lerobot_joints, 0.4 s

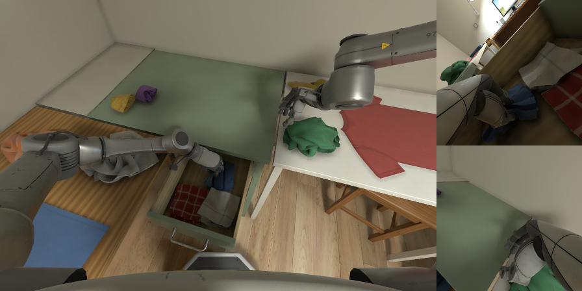R joints 106 73 -118 119 -126 37 -80, 572 -222 938, 2 26 -97, 100 -8 0, 34, tips 14 25 134, 25 76 135, 7 76 135, -11 76 131. L joints 51 38 -86 77 -61 34 88, 514 16 666, 12 -15 -98, 29 95 -11, 0, tips 17 -44 135, 25 -57 137, 4 -55 136, -11 -51 131. Torso joints 690. Base. Head 0 53. Camera 129 -3 1380, 59 0 -80, 0 -100 0
{"right_j1.pos": 105.8, "right_j2.pos": 72.8, "right_j3.pos": -117.7, "right_j4.pos": 118.9, "right_j5.pos": -126.2, "right_j6.pos": 36.7, "right_j7.pos": -80.0, "right_grip.pos": 33, "right_thumb_x.pos": 14.5, "right_thumb_y.pos": 25.5, "right_thumb_z.pos": 133.9, "right_index_x.pos": 25.1, "right_index_y.pos": 75.6, "right_index_z.pos": 134.9, "right_middle_x.pos": 7.0, "right_middle_y.pos": 76.3, "right_middle_z.pos": 135.0, "right_ring_x.pos": -11.3, "right_ring_y.pos": 76.4, "right_ring_z.pos": 131.5, "left_j1.pos": 51.2, "left_j2.pos": 37.6, "left_j3.pos": -85.9, "left_j4.pos": 77.4, "left_j5.pos": -61.4, "left_j6.pos": 33.8, "left_j7.pos": 88.1, "left_grip.pos": 0, "left_thumb_x.pos": 17.4, "left_thumb_y.pos": -43.9, "left_thumb_z.pos": 134.5, "left_index_x.pos": 25.3, "left_index_y.pos": -57.0, "left_index_z.pos": 136.5, "left_middle_x.pos": 3.5, "left_middle_y.pos": -54.6, "left_middle_z.pos": 135.8, "left_ring_x.pos": -11.4, "left_ring_y.pos": -51.5, "left_ring_z.pos": 131.4, "t1.pos": 690.3, "forward.pos": 0.0, "left.pos": 0.0, "turn_left.pos": 0.0, "pan.pos": 0.0, "tilt.pos": 53.3}

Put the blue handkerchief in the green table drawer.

{"right_j1.pos": 106.1, "right_j2.pos": 73.0, "right_j3.pos": -117.8, "right_j4.pos": 119.1, "right_j5.pos": -125.9, "right_j6.pos": 36.7, "right_j7.pos": -80.2, "right_grip.pos": 33, "right_thumb_x.pos": 14.1, "right_thumb_y.pos": 25.6, "right_thumb_z.pos": 133.8, "right_index_x.pos": 24.7, "right_index_y.pos": 76.4, "right_index_z.pos": 134.6, "right_middle_x.pos": 7.0, "right_middle_y.pos": 76.7, "right_middle_z.pos": 135.7, "right_ring_x.pos": -11.3, "right_ring_y.pos": 75.7, "right_ring_z.pos": 131.7, "left_j1.pos": 60.4, "left_j2.pos": 38.4, "left_j3.pos": -104.0, "left_j4.pos": 81.0, "left_j5.pos": -38.0, "left_j6.pos": 22.8, "left_j7.pos": 74.5, "left_grip.pos": 0, "left_thumb_x.pos": 22.3, "left_thumb_y.pos": -83.1, "left_thumb_z.pos": 113.7, "left_index_x.pos": 19.5, "left_index_y.pos": -31.8, "left_index_z.pos": 124.1, "left_middle_x.pos": 5.8, "left_middle_y.pos": -41.6, "left_middle_z.pos": 128.5, "left_ring_x.pos": -11.4, "left_ring_y.pos": -51.6, "left_ring_z.pos": 131.4, "t1.pos": 688.8, "forward.pos": 0.0, "left.pos": 0.1, "turn_left.pos": 0.0, "pan.pos": 0.1, "tilt.pos": 53.4}
